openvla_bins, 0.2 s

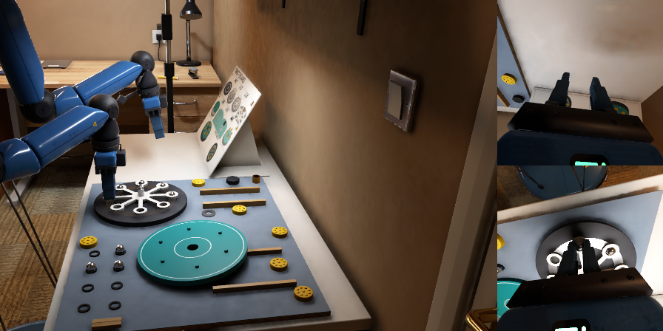R -359 70 1222, -4 92 39, -18 -39 90, 15. L -286 -108 1516, 16 89 42, -18 -39 90, 40. Base. Camera 1388, 4 -92 -39

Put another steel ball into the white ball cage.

128 128 128 128 128 128 93 128 128 128 128 128 128 109 128 128 128
